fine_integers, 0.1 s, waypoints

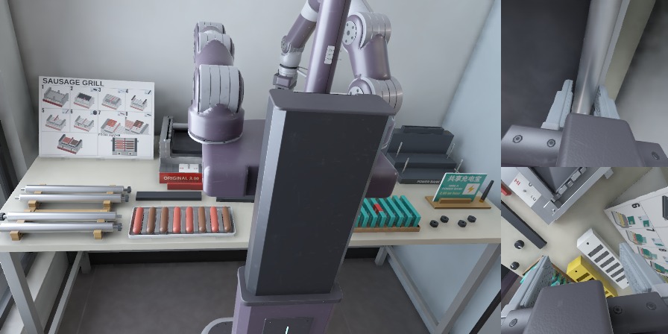R 475 -75 1100, 1 0 -100, 87 -50 1, 94. L 618 206 939, 17 -1 -99, 99 1 17, 33. Base. Camera -726 242 1610, 83 -16 -53, -12 -99 10
47475,-7547,109959,27155,15705,103,9400,61779,20635,93854,21200,21366,1766,3321,0,0,0

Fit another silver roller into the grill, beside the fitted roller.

47479,-7489,109969,27151,15706,140,9400,60785,21391,98290,21191,21337,1752,3321,62,-24,-6
